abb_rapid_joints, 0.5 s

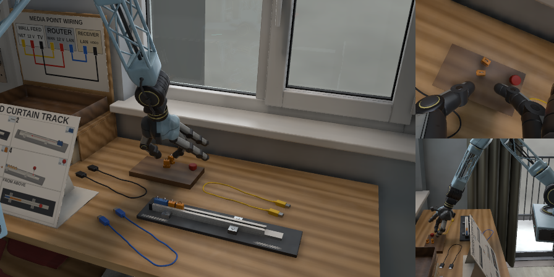R joints 10 41 7 113 60 9 -7, 762 -8 89, 38 17 -91, 52 -85 6, 34, tips 0 -30 175, 30 123 159, 0 27 178, -30 125 157. Torso joints 524. Camera -115 -736 666, 76 50 -42, 55 -83 1
MoveAbsJ [10.4,40.7,6.6,113.4,60.4,8.9,-6.7], vmax, fine, tool0;
g_MoveTo 34.0;
Set_thumb [0.0,-30.0,175.4];
Set_index [30.3,122.9,158.7];
Set_middle [0.0,27.3,178.0];
Set_ring [-30.3,124.7,156.8];
Set_torso [524.2];

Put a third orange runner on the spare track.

MoveAbsJ [4.4,41.7,3.1,110.9,59.1,7.8,1.9], vmax, fine, tool0;
g_MoveTo 34.7;
Set_thumb [0.0,-30.7,176.1];
Set_index [30.3,125.3,156.3];
Set_middle [0.0,27.7,177.9];
Set_ring [-30.3,124.8,156.7];
